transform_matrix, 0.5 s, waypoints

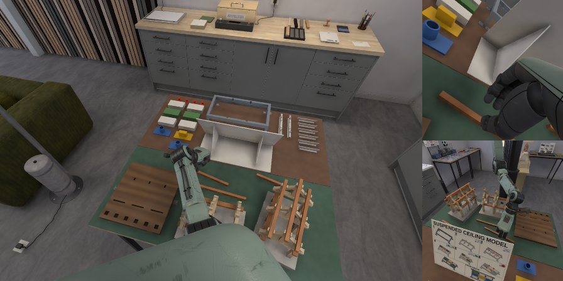R 177 646 55, 4 -7 -100, 71 70 -2, 22, tips 19 36 148, 31 77 150, 8 76 150, -13 48 80. Base. Head 72 50. Camera 54 75 947, 20 61 -76, 95 -31 0
matrix: -0.703 0.710 0.045 0.177 0.706 0.704 -0.074 0.646 -0.084 -0.020 -0.996 0.055; gripper: 0.022; thumb: 0.019 0.036 0.148; index: 0.031 0.077 0.150; middle: 0.008 0.076 0.150; ring: -0.013 0.048 0.080
base: 0.000 0.000 0.000
head: 1.252 0.869

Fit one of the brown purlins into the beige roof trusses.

matrix: -0.692 0.720 0.052 0.179 0.716 0.694 -0.077 0.646 -0.091 -0.016 -0.996 0.001; thumb: 0.019 0.035 0.149
head: 1.249 0.869
